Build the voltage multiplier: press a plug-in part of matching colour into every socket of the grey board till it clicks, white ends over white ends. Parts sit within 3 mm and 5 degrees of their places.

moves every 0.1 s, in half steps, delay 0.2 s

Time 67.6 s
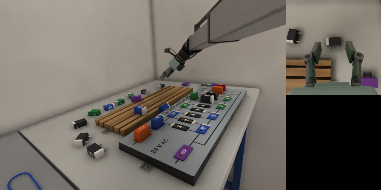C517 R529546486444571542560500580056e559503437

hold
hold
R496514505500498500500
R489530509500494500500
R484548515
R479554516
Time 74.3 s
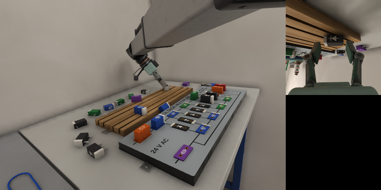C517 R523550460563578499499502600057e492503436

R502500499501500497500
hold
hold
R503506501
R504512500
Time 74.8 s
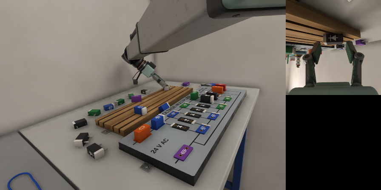C517 R523550460571571501499500600057e488506435

R507518500
R509520499
R507516500
hold
hold
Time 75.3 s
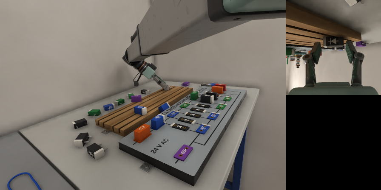C517 R524553460571571501499500600057e489509435

R500500500500500500473
hold
hold
hold
hold
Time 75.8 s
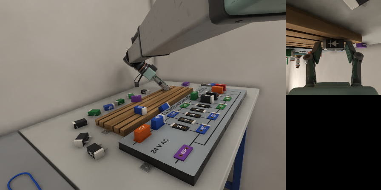C517 R524554460571571501499500600048e489510435

hold
R500488500
R501474497502500499500
R506456487513506501500
R511444469529516505500
R521442444551528510500
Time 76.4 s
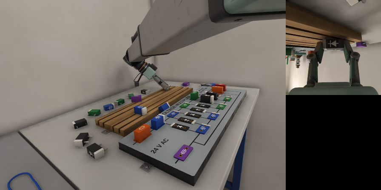C517 R524552460571571501499500600045e489508435

R529448422571540514500
R534462407581550519500
R535470402584554525500
R535476399582556528500
R535480399581556531500
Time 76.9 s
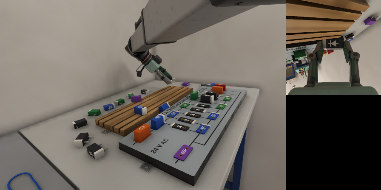C517 R529541447567573514522462590045e496497415

R537484398579558535500
R537488398580560539500
R537492398577560543500
R537496398575560547500
R537498398572560549500
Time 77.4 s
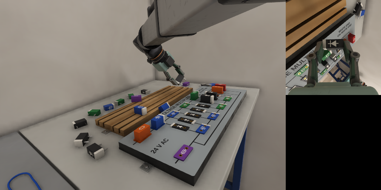C517 R537537425559574533565433535045e508492382

R539502397569560553500
R539508397567562557500
R537518398563560557500
R533534410551554550500
R526548429539544542500
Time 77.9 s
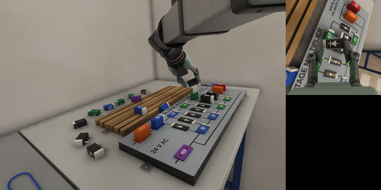C517 R545537402550572549587463467045e521493350

R515552457522528527500
R506544480
R501528494502504503500
hold
hold
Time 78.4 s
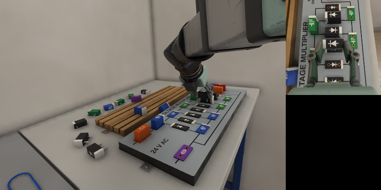C517 R550546388545571555578499437045e527500333

hold
R500502500
R497506499501500502500
R497512499
R499516498
R500522500
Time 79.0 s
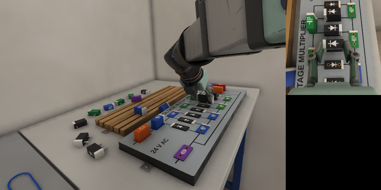C517 R550548388545571555578500437045e527502333

R501526502498500501500
R503530505497500502500
R507532507
R507530507497500502500
R504522507
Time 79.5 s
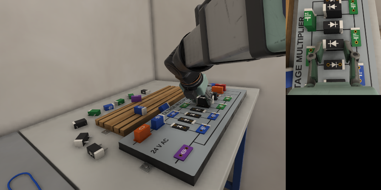C517 R550551388544571555577500437045e527505333

R502510503498500501500
R500500500500500500500
R500498500
hold
hold
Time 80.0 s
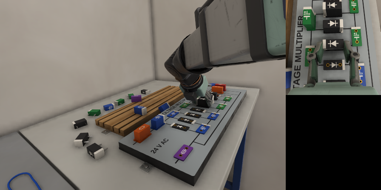C517 R550552388544571555578500437045e527506333

R500498500500500500510
R500498500500500500509
hold
hold
hold
R500500500
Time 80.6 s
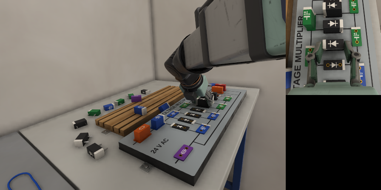C517 R550552388544571555578500437054e527505333

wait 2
R500486500
R498468501501502502500
R487438506505506508500
R470418517507512519476
R442414532506522536500
R417426545503532553500
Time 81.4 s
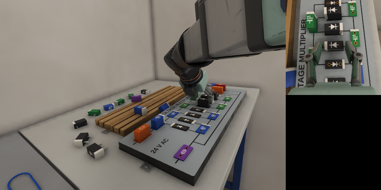C517 R549547388544571555577502436054e527501333

R401442556498538563500
R391456560492540569500
R388468562485540569500
R386478563477540569500
R384488564470538569500
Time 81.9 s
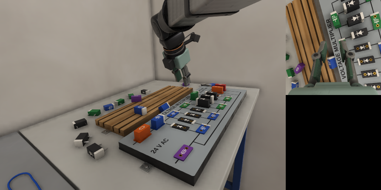C517 R532531398526584547554528420030e521482346

R384496564465536568500
R384508564458532565500
R388520562455528560500
R401538553456522550500
R421550541460516537500
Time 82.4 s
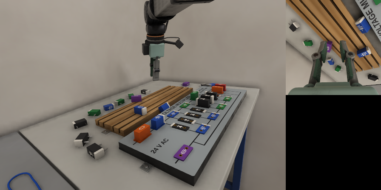C517 R506529412490597524513525404030e516474373

R450552525473510524500
R473546513
R490528504495502503500
hold
R500504500
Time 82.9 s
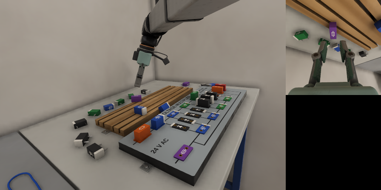C517 R491538420466594502497501400030e514483394

hold
hold
R497516499498498501500
R494534502
R489554502497496499500
R488564500
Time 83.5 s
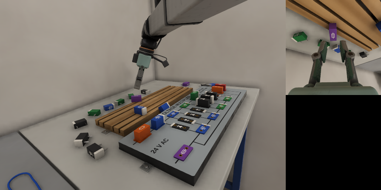C517 R490539420466594501497500400030e513485395

R490556499
R493542500
R496522500
R497512499
hold
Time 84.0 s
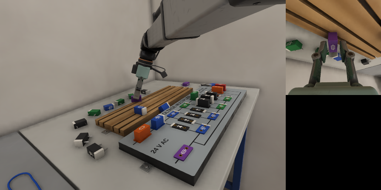C517 R488551420466594499499499400030e511495396

hold
R500500500500500500470
hold
hold
hold
hold
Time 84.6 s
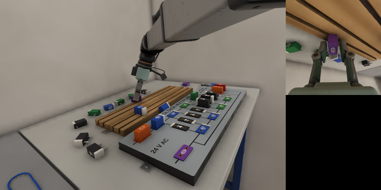C517 R488553420466594499499499400030e511496396

hold
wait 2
R500490500
R502476499
R505450492503498501500
R508432479504494500500
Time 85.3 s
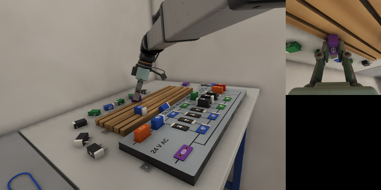C517 R488553420466594499499499400019e511496396

R520430442506484498500
R531442404508474497500
R539458375508466497500
R543468363505462497500
R545478358504460495500
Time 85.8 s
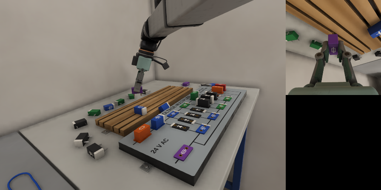C517 R491540412467594500507502400019e513485387

R545486358502460496500
R546490357502460496500
R547492358501460497500
R547496358501460497500
R546500357499462498500
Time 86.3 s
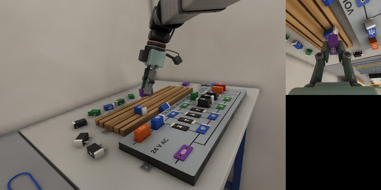C517 R500535381470595494536506407019e521480359

R545504358499462498500
R545508358497462499500
R545516358493462500500
R545526362491464501500
R537542386488470500500
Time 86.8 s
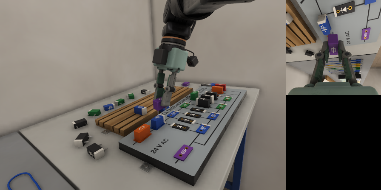C517 R511535349474596487562506422019e528480332

R527554416488478500500
R516552454490488499500
R507540481
R502522496
hold
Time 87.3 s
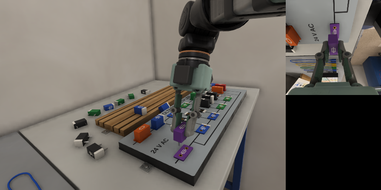C517 R518545326478594474577501436019e533488316

hold
R500500500
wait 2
R497502499500498500500
R497504499
R497510499
R500514500
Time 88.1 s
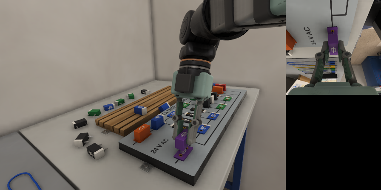C517 R518547325478594474577500436019e533490316

R500520500
R499524498
R496530498502500499500
R496534498
R495530496
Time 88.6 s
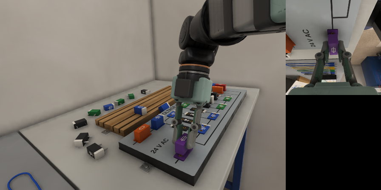C517 R518550325478594473578500437019e532492316

R496520498
R499510498
R500500500
R500498500
R500496500
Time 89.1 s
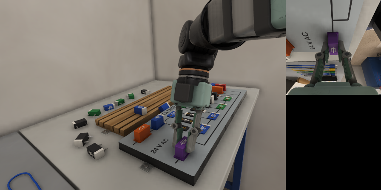C517 R518552325479594474578500437019e532494316

hold
hold
R500496500499500503510
R500496500499500503509
hold
R500498500500500500500
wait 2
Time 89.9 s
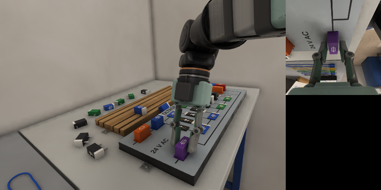C517 R518552325478594474578501437028e533493316

R500486500
R498466501502498499500
R484434505508486497500
R467414512515470498528
R439412520520444494500
R416426528520422490500
